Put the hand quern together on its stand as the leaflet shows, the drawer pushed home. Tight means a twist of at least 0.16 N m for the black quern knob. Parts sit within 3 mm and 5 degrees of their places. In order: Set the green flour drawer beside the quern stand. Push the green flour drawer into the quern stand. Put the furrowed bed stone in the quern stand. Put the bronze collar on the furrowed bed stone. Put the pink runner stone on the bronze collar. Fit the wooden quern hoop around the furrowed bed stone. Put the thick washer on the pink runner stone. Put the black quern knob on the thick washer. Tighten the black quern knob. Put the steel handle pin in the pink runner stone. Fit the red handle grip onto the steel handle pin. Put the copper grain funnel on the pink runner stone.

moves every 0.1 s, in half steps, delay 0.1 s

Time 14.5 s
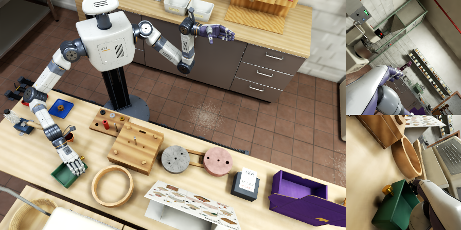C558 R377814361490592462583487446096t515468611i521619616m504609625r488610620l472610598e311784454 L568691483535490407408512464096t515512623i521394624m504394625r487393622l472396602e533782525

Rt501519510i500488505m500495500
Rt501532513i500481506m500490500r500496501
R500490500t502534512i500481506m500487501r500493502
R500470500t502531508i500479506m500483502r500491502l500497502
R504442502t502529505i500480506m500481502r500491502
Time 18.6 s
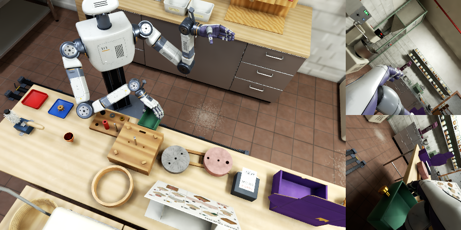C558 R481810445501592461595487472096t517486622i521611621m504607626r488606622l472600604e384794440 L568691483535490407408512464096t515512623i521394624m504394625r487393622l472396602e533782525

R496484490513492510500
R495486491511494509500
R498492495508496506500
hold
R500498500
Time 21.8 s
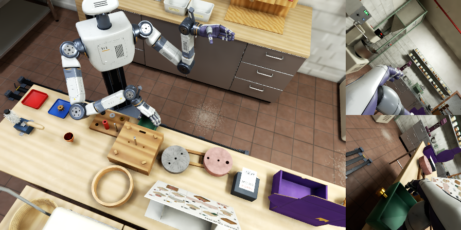C558 R476809433496594467597496474096t517479620i521618617m504614621r488612618l472608600e379790436 L568691483535490407408512464096t515512623i521394624m504394625r487393622l472396602e533782525

R532520572494510508500t501491493i500505496m500509493r500511493
R555522575489508511500t499497496i500497502l500505496e586502532
R566520554483500510500i500496503
R556514511479492509500
R532508470477484508500l499503497
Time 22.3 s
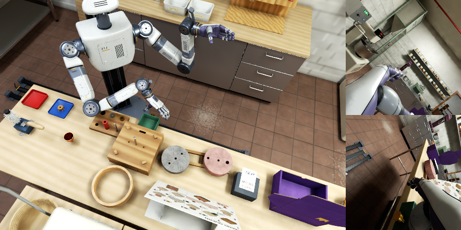C558 R489814446487590457596500472096t516471613i521622613m504623614r488623611l472616593e397790442 L568691483536490407408512463096t515512623i521394624m504394625r487393622l472396602e533782525

R503502441474478504500l499503497
R482500434472476504500
R472498432471476503500t498501501
R473498436472476504500
R474500443478482501500
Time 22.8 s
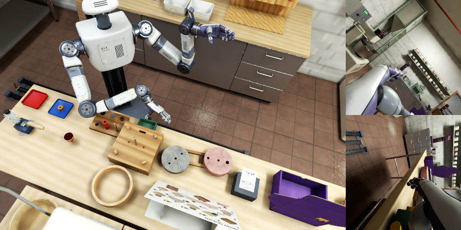C558 R486813430495576435600500491096t516471613i521622613m504623614r488623611l472618592e388785434 L568691483535490407408512464096t515512623i521394624m504394625r487393622l472396602e533782525

R478500449487488501500t498501500
R484500456
R488498462e478484484
R488498467
R489498469t500499499
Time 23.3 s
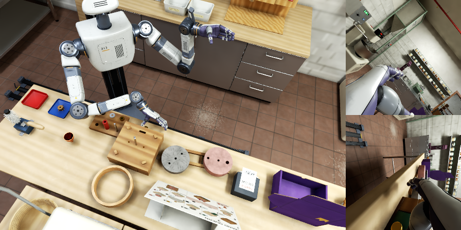C558 R482812419498572431600500497096t518472614i521622613m504623614r488623611l472618592e380782430 L568691484535490407408512464096t515512623i521394624m504394625r487393622l472396602e533782525

R489502474
hold
Rt493499499
Rt491500500
R494504489t489501500
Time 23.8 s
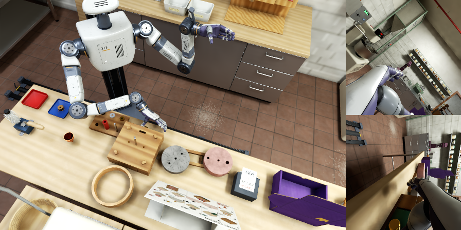C558 R482812418496572431600500494096t522470613i521622613m504623614r488623611l472618592e380781430 L568691484535490407408512464096t515512623i521394624m504394625r487393622l472396602e533782525

R500502504t488502500
R508494523t487502500
R513466540t489501499
R518434551t498500500
R516406544t505500501
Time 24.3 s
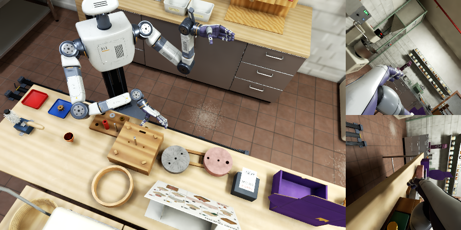C558 R484806425497572431600500496096t508472612i521622613m504623614r488623611l472618591e384780430 L568691483535490407408512464096t515512623i521394624m504394625r487393622l472396602e533782525

R512390527t506500501e539450486
R505386513e536442482
R502384505t502499500e533440484
R500386504e531442487
R501394503e528442490
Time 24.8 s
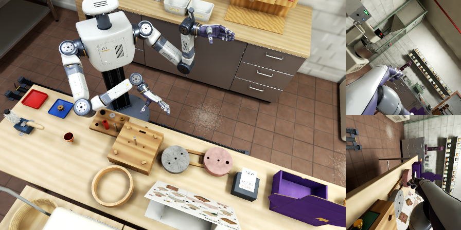C558 R485777429498572431600500497096t515471614i521622613m504623614r488623611l472618591e393767427 L568691483535490407408512464096t515512623i521394624m504394625r487393622l472396602e533782525

R502414501
R501442498
R499470497
hold
hold
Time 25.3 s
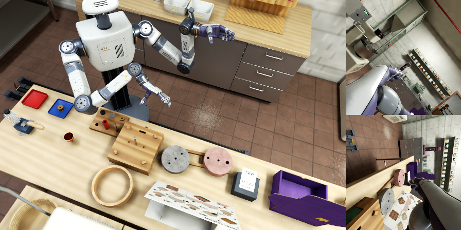C558 R485764429498572431600500497096t515471614i521622613m504623614r488623611l472618591e397759426 L568691483535490407408512464096t515512623i521394624m504394625r487393622l472396602e533782525

hold
B501501498
B503503493
B507507485
B511511476
B516516467
B519520460
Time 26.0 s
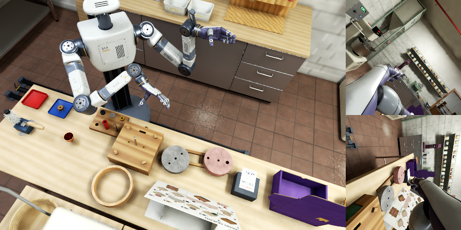C558 R484764424494572431600500492096t515471614i521622613m504623614r488623611l472618591e395759425 L569691474531490405406512468096t515512623i521394624m504394625r487393622l472396602e537782516

B523525452
B525529446
B528535438
B529540433
B531546428
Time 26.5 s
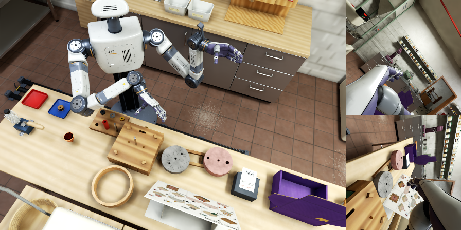C558 R479764406482572433596500473096t515471614i521622613m504623614r488623611l472618591e391759424 L571691439513490401402512486096t515512623i521394624m504394625r487393622l472396602e549782485

B532552422
B530556419
B528561416
B525565414
B522569411
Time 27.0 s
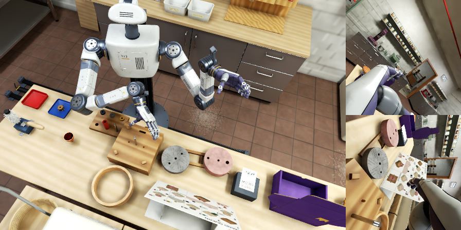C558 R471764386464572441585500447096t515471614i521622613m504623614r488623611l472618591e393759429 L569691392484490402402512514096t515512623i521394624m504394625r487393622l472396602e561782442

B519571410
B514571411
B509570414
B504569414
B500567417
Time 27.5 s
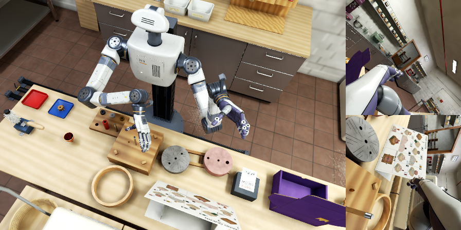C558 R463764377447572455565500424096t515471614i521622613m504623614r488623611l472618591e402759443 L558691352455490411411512544096t515512623i521394624m504394625r487393622l472396602e566782404

B496563420
B493558425
B491552431
B489546437
B488540442
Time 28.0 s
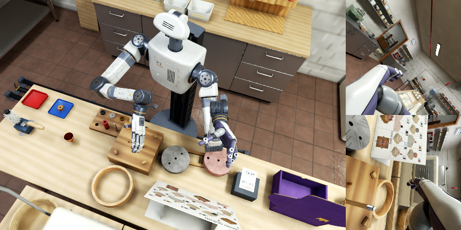C558 R456764381436572472540500408096t515471614i521622613m504623614r488623611l472618591e415759461 L540691330431490428428512568096t515512623i521394624m504394625r487393622l472396602e563782380

B489534449
B489529456
B490523464
B492518472
B495512480
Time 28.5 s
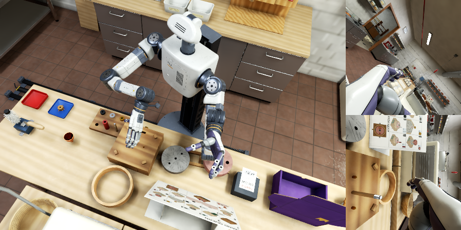C558 R453764388433572482526500404096t515471614i521622613m504623614r488623611l472618591e424759473 L530691325422490439438512577096t515512623i521394624m504394625r487393622l472396602e559782370

B497506489
hold
hold
hold
hold
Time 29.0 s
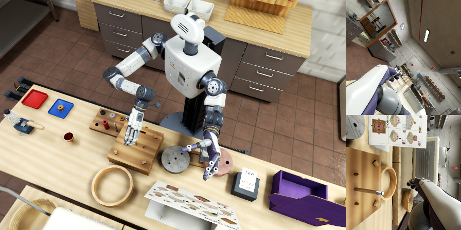C558 R452764389433572484524500403096t515471614i521622613m504623614r488623611l472618591e426759474 L527691325420490441440512579096t515512623i521394624m504394625r487393622l472396602e558782370

E501500
E513500
E531500
E544500
E539500
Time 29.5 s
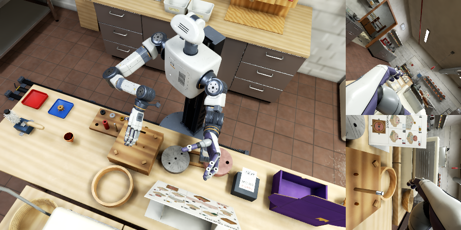C558 R453764389433572484524500403096t515471614i521622613m504623614r488623611l472618591e426759474 L527691325420490441440512579096t515512623i521394624m504394625r487393622l472396602e558782370

hold
hold
hold
hold
hold
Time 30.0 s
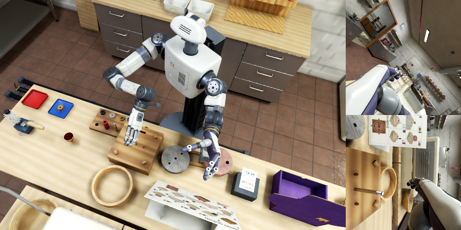C558 R453764389433572484524500403096t515471614i521622613m504623614r488623611l472618591e426759474 L527691325420490441440512579096t515512623i521394624m504394625r487393622l472396602e558782370

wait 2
Lt509495502i500496498m500499500
Lt540471500i501488494m500489498r500496499l500499499
Lt558440485i504472483m500473493r498485494l497496497
Lt547416465i505465474m500465486r497477489l493488491
Lt506413453i505471476m500471483r496474484l489482485
Lt482440465i502487487m501485489l491484485
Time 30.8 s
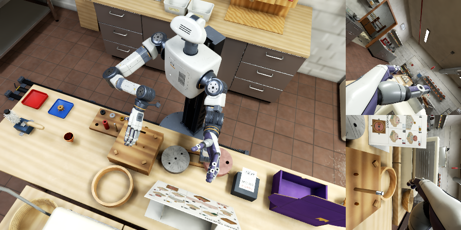C558 R453764389433572484524500403096t515471614i521622613m504623614r488623611l472618591e426759474 L527691325420490441440512579051t580426591i526362603m504358612r485370611l466386595e558782370

Li501495494m501490491r498490492l495492491
Lt487491496i500499498r499491491l498497496
Lm500495495
Rt509506503i500502499 Lt497499500
Rt538528506i502509495m500506500r499502499 Lt499499499r500499499l500500499
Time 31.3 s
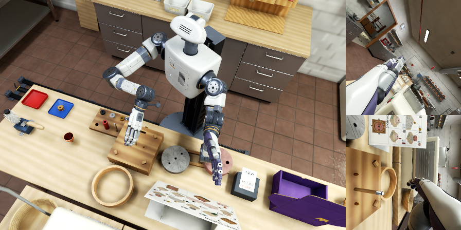C558 R453764389433572484524500403096t515471614i521622613m504623614r488623611l472618591e426759474 L527691325420490441440512579029t556397575i527357597m505347603r482355598l460377586e558782370

Rt560559497i503511493m500514498r498506497l497502498
Rt556586477i504513490m500526490r496516492l494500500
Rt519595460i503510492m500522489r496517490l491504496
Rt485576461i502508493m500513491r497511492l492503496
Rt473543480i501506495m500505496r498506494
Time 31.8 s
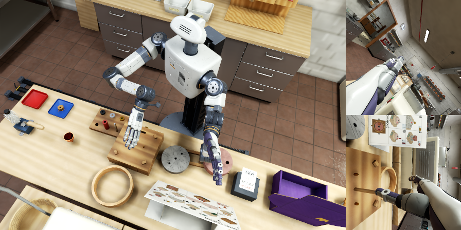C558 R453764389433572484524500403056t584573588i526638602m504651605r484640602l465619591e426759474 L527691325420490441440512579029t556396574i527357597m505347602r482355598l460378585e558782370

Ri501504496l497502497
Rt489506500
R506498500502494506500t493503500r500501499 L500510506505504496500
R516494500503484513500t496502499l500501499 L502524514509512489500
R531488499504468526500 L504546526517522480500
